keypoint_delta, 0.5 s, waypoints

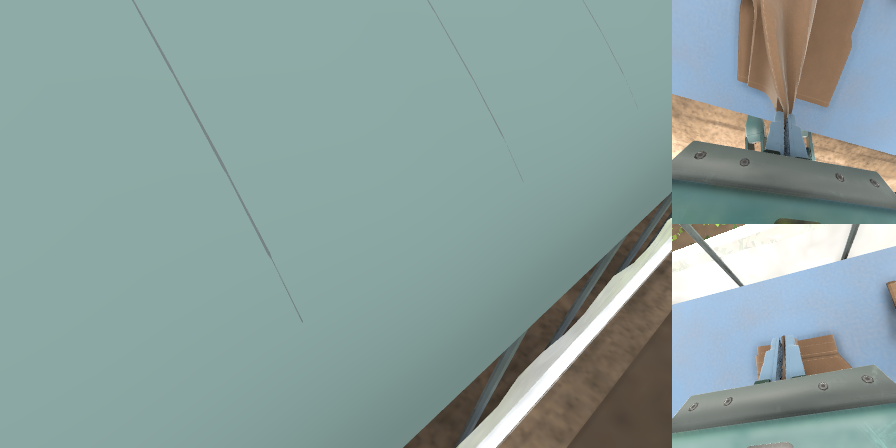R 392 950 1066, 46 78 -41, -73 7 -68, 7. L 70 858 1360, 0 100 -1, -72 0 -70, 4. Base. Camera 1065, 1 66 75, 100 -2 0

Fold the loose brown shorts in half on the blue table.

R479525477514496511506503508 L463553468504499505498499497 B500500500
